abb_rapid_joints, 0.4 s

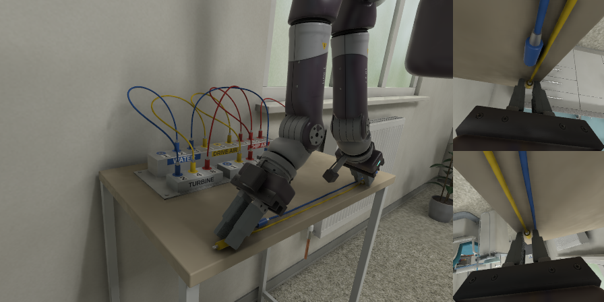R joints -29 63 50 78 105 -42 20, 297 -220 20, 5 -71 -70, 100 0 7, 19. L joints -23 58 61 68 107 -43 9, 300 246 18, 0 71 -70, -100 0 0, 18. Torso joints 897. Base. Camera 10 507 284, 73 -62 -30, -63 -78 6
T_ROB_R: MoveAbsJ [-29.5,62.6,50.2,77.7,105.0,-41.7,20.2], vmax, fine, tool0;
T_ROB_R: g_MoveTo 18.5;
T_ROB_L: MoveAbsJ [-23.1,57.9,60.8,68.1,106.7,-43.2,8.9], vmax, fine, tool0;
T_ROB_L: g_MoveTo 18.5;
Set_torso [897.4];
Set_base [0.0,0.0,0.0];

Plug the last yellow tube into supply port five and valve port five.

T_ROB_R: MoveAbsJ [-29.4,62.9,49.8,77.8,105.4,-41.6,19.3], vmax, fine, tool0;
T_ROB_R: g_MoveTo 0.0;
T_ROB_L: MoveAbsJ [-23.1,57.7,61.2,67.7,106.7,-43.1,8.7], vmax, fine, tool0;
T_ROB_L: g_MoveTo 0.0;
Set_base [0.2,-0.1,0.0];
